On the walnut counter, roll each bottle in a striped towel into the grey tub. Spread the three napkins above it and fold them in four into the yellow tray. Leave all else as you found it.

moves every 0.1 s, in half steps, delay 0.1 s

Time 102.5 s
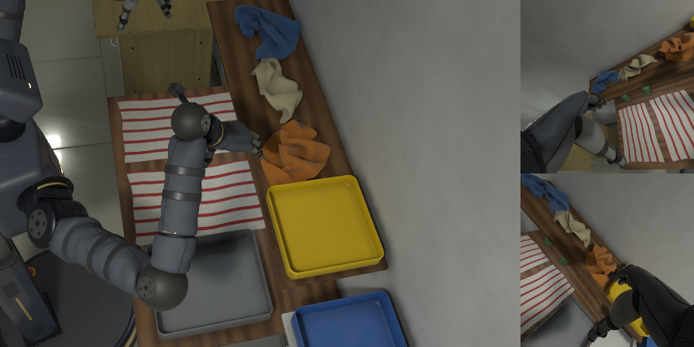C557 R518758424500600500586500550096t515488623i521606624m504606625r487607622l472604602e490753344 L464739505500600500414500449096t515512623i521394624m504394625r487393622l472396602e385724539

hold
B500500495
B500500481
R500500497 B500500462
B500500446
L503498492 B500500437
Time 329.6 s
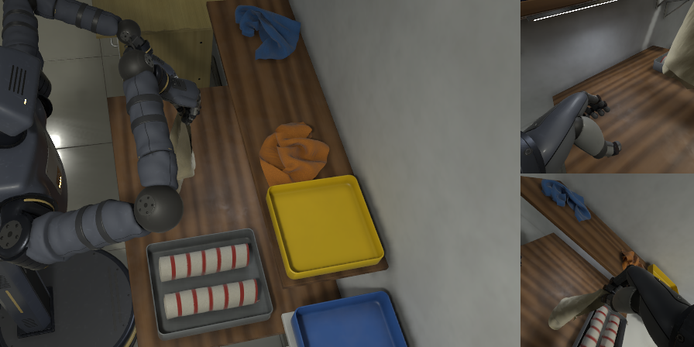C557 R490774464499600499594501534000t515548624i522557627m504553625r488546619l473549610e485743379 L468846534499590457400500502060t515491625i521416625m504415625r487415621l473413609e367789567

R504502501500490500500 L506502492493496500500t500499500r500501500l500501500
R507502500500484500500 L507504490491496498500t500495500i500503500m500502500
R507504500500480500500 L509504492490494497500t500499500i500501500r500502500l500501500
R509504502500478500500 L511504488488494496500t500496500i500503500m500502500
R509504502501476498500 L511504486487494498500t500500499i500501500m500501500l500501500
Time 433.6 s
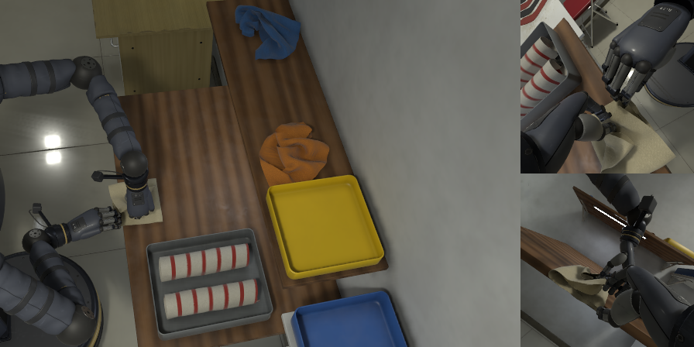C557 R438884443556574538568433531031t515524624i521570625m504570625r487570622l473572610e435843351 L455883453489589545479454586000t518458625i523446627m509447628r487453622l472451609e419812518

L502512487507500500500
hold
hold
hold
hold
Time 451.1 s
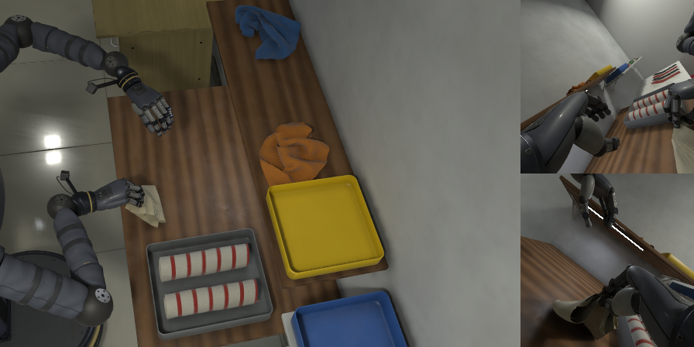C557 R461858453561575527568434530000t515540625i522553626m505551626r487547622l472549609e447830357 L469825488547572449452569554045t515483624i521423625m504423625r487423622l473421609e363814555

R544428470499500502500e520448460 L492446484476496475500
R543428469e516448457 L492448484477494478500
R541428468e512450457 L492446487477492481500
R541426465e509448454 L491448488476490482500
R539424461e506446452 L491448488479488485500
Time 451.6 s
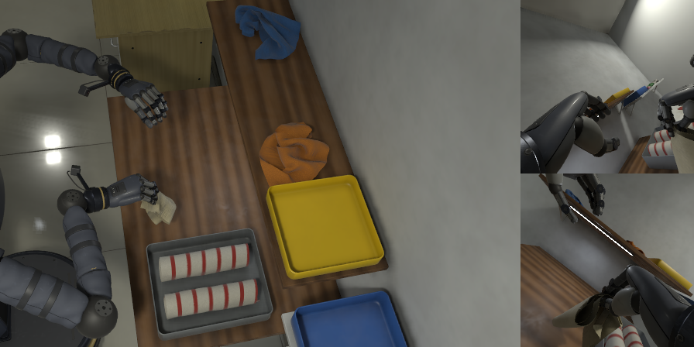C557 R472839444560576526569435531000t515540625i522553626m505551626r487547622l472549609e451816346 L467810484562548438466587535045t515483624i521423625m504423625r487423622l473421609e359825551

R535424456500502500500e501446448 L491450488481488486500
R532424449e494444444 L491450488483486490500
R532422447 L491454488483484493500
R529420444 L490454490485482497500
R527420443501502498500 L492456491487482500500
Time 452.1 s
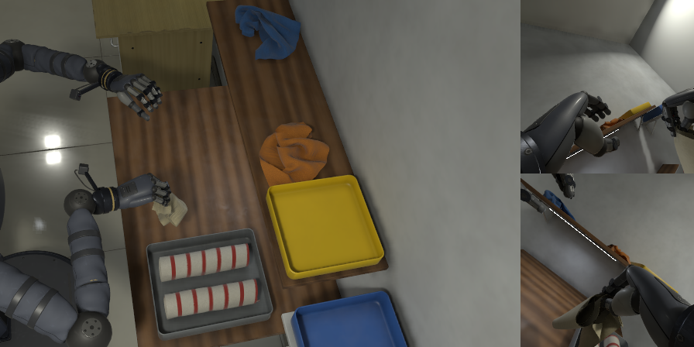C557 R481818432560576526570435530000t515540625i522553626m505551626r487547622l472549609e449801330 L465796481574531441472595515045t515483624i521423625m504423625r487423622l473421609e357829549

R527420443 L492458491490482503500
R529420444501502498500e470448440 L492462491494484505500
R529420444e466450445 L492464491497484508500
R528420441500502497500e464456448 L492466491497484510500
R528420441501502496500e463464453 L492468491500484513500
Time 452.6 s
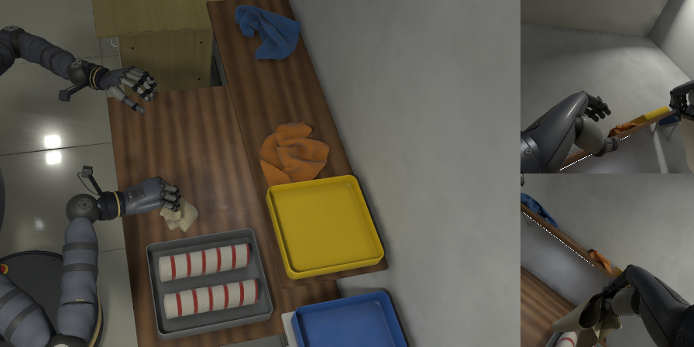C557 R489797417561575525569434529000t515540625i522553626m505551626r487547622l472549609e441789316 L464786479581531451466594504045t515483624i521423625m504423625r487423622l473421609e360815556

R527422443 L492472491504484515500
R527420443 L492472491507486515500
R527424443501502498500 L490478490507488518500
R526424445502502497500 L490478490509490519500
R524426443502504494500 L490480490511492518500
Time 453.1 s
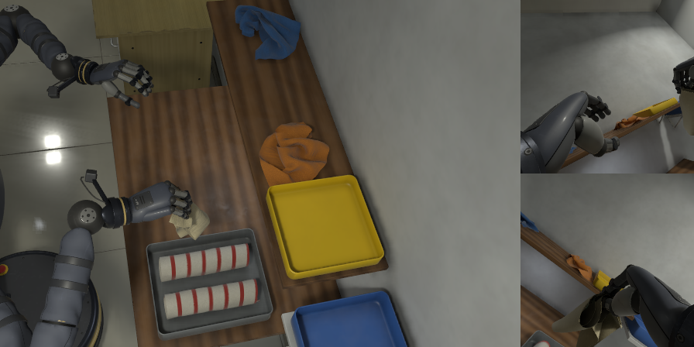C557 R496776401563573525568432527000t515540625i522553626m505551626r487547622l472549609e432782306 L461779477582545463453588502045t515483624i521423625m504423625r487423622l473421609e365800558

R521428441502504494500 L490480490513492520500
R519432444502504494500 L490482490515494521500
R516438447503504492500 L490484490516496519500e526458499
R516446452503504492500e478488486 L490486493514496518500e522458497
R511456461502504494500 L490488493514498518500
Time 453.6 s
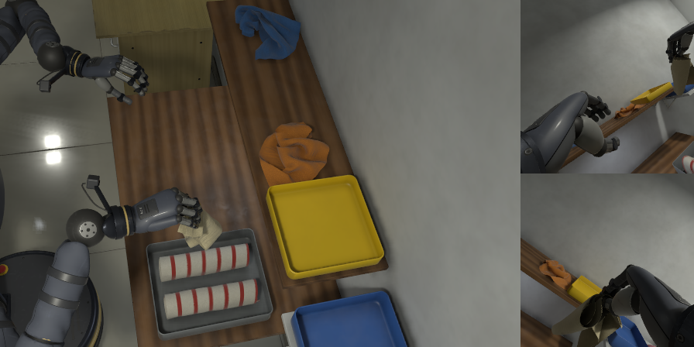C557 R502758387568569524565428523000t515540625i522553626m505551626r487547622l472549609e425779302 L458775475574562475438578510045t515483624i521423625m504423625r487423622l473421609e372789558

R508464469501504496500 L490488493515500516500
R505476479 L490490493514500515500
R504484488501500498500 L492492494510500513500
R504494495501500498500 L495494496507500508500
R501498498 L498498499
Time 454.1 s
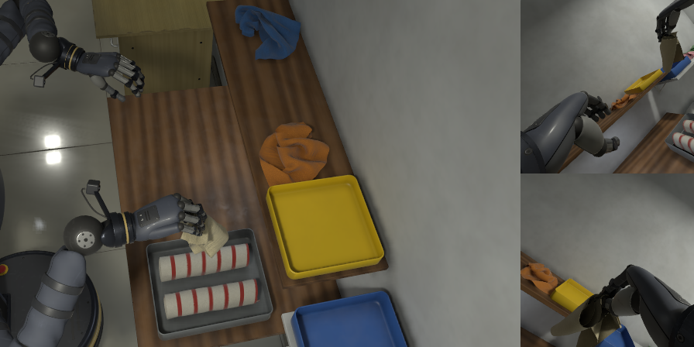C557 R503751380570567524563426521000t515540625i522553626m505551626r487547622l472549609e424778301 L456773474565574483428567517045t515483624i521423625m504423625r487423622l473421609e377782557

hold
hold
R499500502
hold
hold
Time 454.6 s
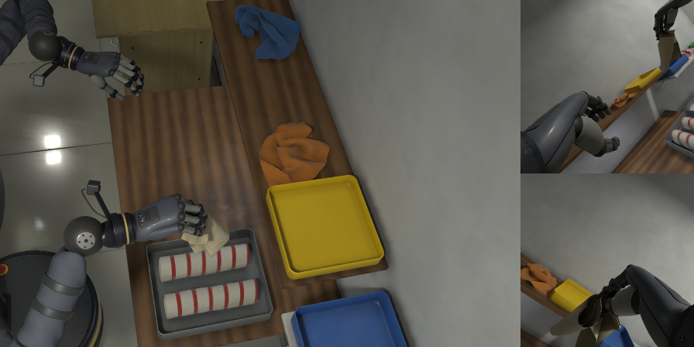C557 R504751380571567524563426521000t515540625i522553626m505551626r487547622l472549609e424778301 L456773474565574484428567518045t515483624i521423625m504423625r487423622l473421609e377782557

hold
R499500502
hold
hold
R500500500
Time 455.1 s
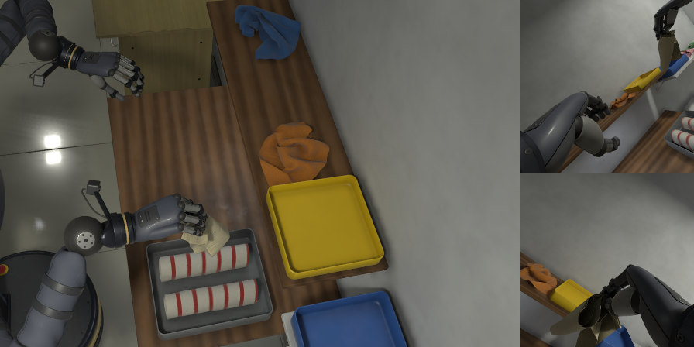C557 R503751381571567524563426521000t515540625i522553626m505551626r487547622l472549609e424778301 L456773474565574484428567518045t515483624i521423625m504423625r487423622l473421609e377782557

hold
hold
hold
hold
hold
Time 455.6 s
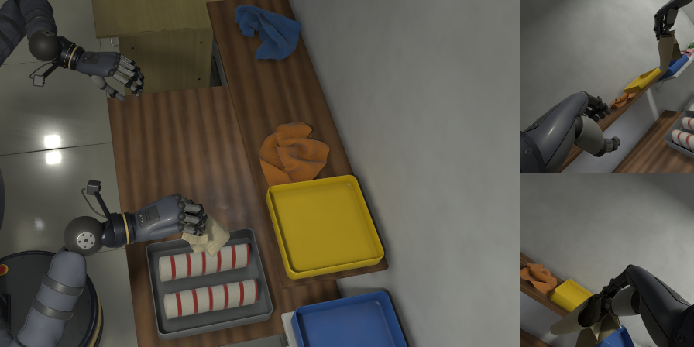C557 R504751381570567524563426521000t515540625i522553626m505551626r487547622l472549609e424778301 L456773474565574484428567518045t515483624i521423625m504423625r487423622l473421609e377782557

hold
hold
B502500500
B511500500
B526500500
B541500500
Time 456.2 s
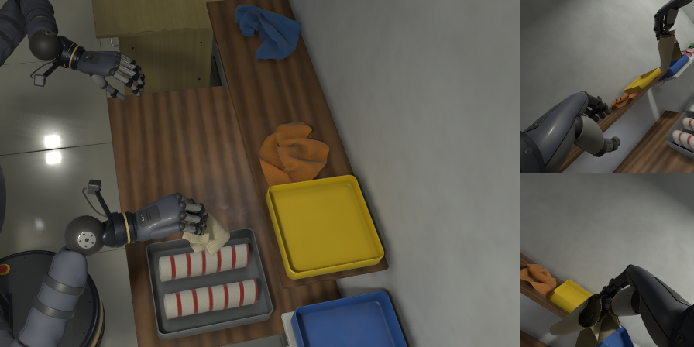C557 R506750381571566524563425521000t515540625i522553626m505551626r487547622l472549609e429778302 L458772475565574484428567518045t515483624i521423625m504423625r487423622l473421609e382782558

B551500501
B556500501
B555500501
B548500500
B536500500
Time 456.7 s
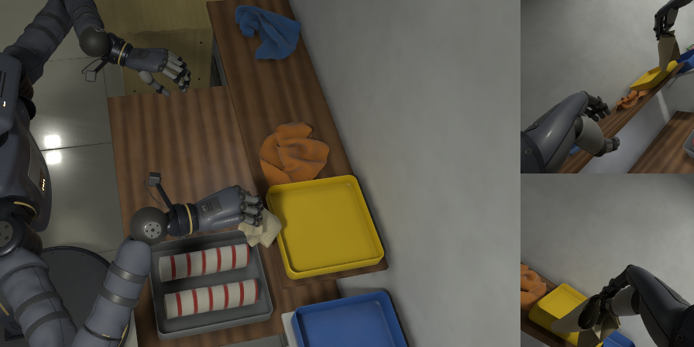C557 R536751389570567524564426522000t515540625i522553626m505551626r487547622l472549609e456778309 L488774482564575484427566518045t515483624i521423625m504423625r487423622l473421609e408782564

B521500500
hold
hold
hold
hold
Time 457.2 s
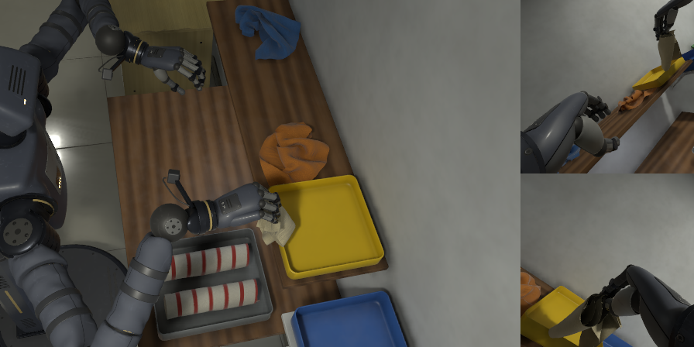C557 R539750390571567524563425521000t515540625i522553626m505551626r487547622l472549609e461778310 L492773483565574484428567518045t515483624i521423625m504423625r487423622l473421609e413782566

hold
hold
hold
hold
R496498499
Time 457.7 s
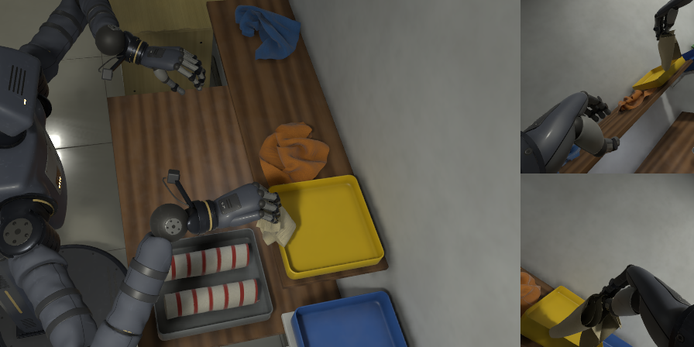C557 R540751390570567524563426522000t515540625i522553626m505551626r487547622l472549609e461778310 L492773483565574484428567518045t515483624i521423625m504423625r487423622l473421609e413782566

hold
hold
hold
hold
hold
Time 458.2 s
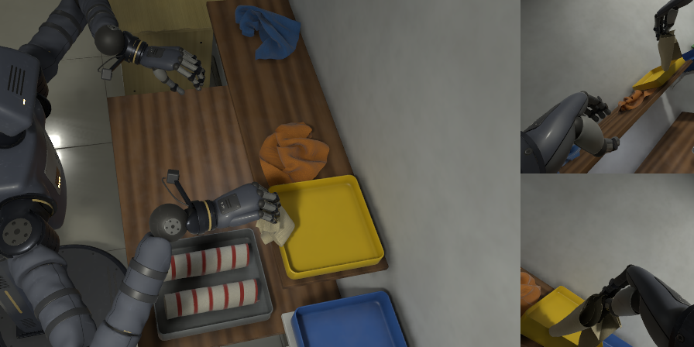C557 R540751390570567524563426522000t515540625i522553626m505551626r487547622l472549609e461778310 L492773483565574484428567518045t515483624i521423625m504423625r487423622l473421609e413782566

hold
hold
hold
R504500501
R510500503499500502500
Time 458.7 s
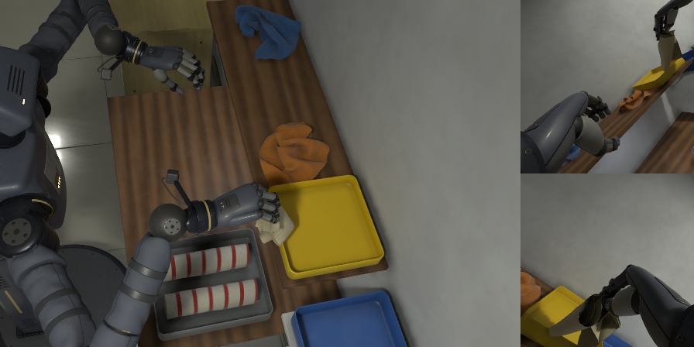C557 R541751390570567524563426521000t515540625i522553626m505551626r487547622l472549609e461778310 L492773483565574484428567518045t515483624i521423625m504423625r487423622l473421609e413782566

R519500504498500506500
R530500507497500508500
R540500510497502510500
R550500512496502512500
R558500513495502514500
